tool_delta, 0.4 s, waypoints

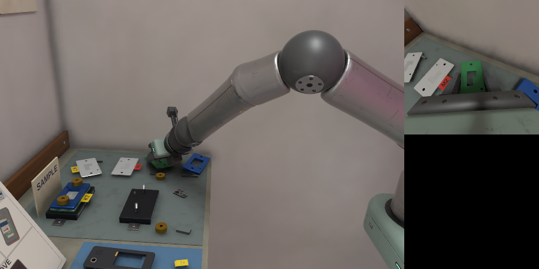R -111 452 898, -42 65 63, 85 5 52, 55. Base. Camera 1337, 1 38 92, 100 -4 0

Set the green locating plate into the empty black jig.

R505496480500500500492
